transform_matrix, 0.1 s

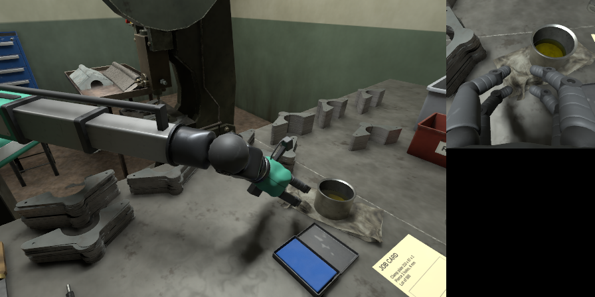R 998 -47 822, 58 49 -65, 64 -77 0, 28, tips 19 -22 146, 18 22 147, -18 22 147, -18 -22 147. Camera 899 -538 1220, -12 85 -52, 99 14 -1
matrix: 0.502 0.641 0.580 0.998 0.418 -0.768 0.486 -0.047 0.757 -0.002 -0.654 0.822; gripper: 0.028; thumb: 0.019 -0.022 0.146; index: 0.018 0.022 0.147; middle: -0.018 0.022 0.147; ring: -0.018 -0.022 0.147

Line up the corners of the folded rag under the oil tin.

matrix: 0.511 0.644 0.570 0.998 0.429 -0.765 0.481 -0.046 0.745 -0.001 -0.667 0.820; gripper: 0.027; middle: -0.018 0.021 0.147
